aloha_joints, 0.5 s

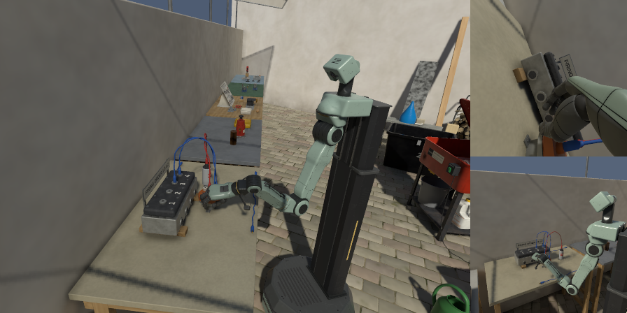R joints -13 13 117 -38 -77 -4, 663 -18 95, 26 -54 -80, 95 0 31, 27, tips 19 33 149, 31 79 150, 8 79 150, -13 48 80. Torso joints 593. Base. Camera 887 1122 870, -26 -88 -40, -96 27 4
[-0.221, 0.222, 2.047, -0.658, -1.347, -0.065, 0.23, 0.019, 0.033, 0.149, 0.031, 0.079, 0.150, 0.008, 0.079, 0.150, -0.013, 0.048, 0.080, 0.593, 0.000, 0.000, 0.000]

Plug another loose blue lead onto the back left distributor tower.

[-0.255, 0.175, 2.226, -0.518, -1.655, 0.162, 0.23, 0.019, 0.032, 0.148, 0.031, 0.079, 0.149, 0.008, 0.079, 0.150, -0.013, 0.048, 0.079, 0.593, 0.000, 0.000, 0.000]
